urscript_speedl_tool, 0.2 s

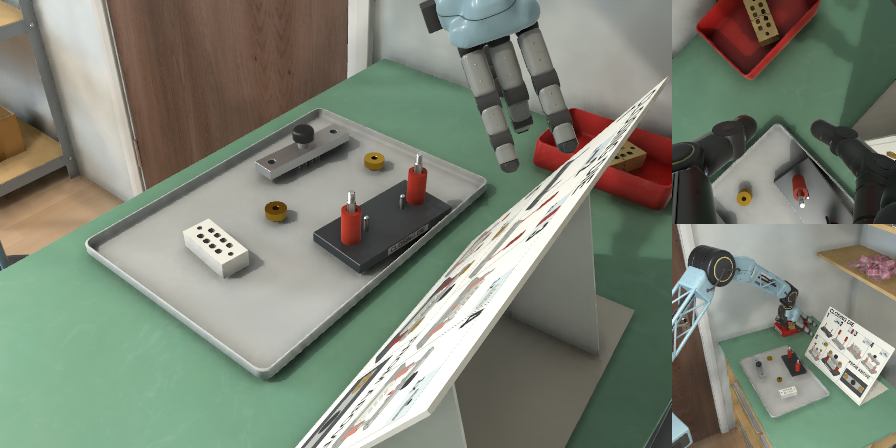R 206 396 726, 37 93 6, 6 4 -100, 55, tips 0 -40 175, 30 125 157, 0 38 178, -30 125 157. Camera 538, 0 63 78, 100 0 0

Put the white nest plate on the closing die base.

speedl(in_tool([-0.228, 0.069, -0.086, -0.26, -0.06, 0.57]), a=5)
rq_move(162)
set_thumb([0.000, 0.000, 0.000])
set_index([0.000, 0.000, 0.000])
set_middle([0.000, 0.000, 0.000])
set_ring([0.000, 0.000, 0.000])
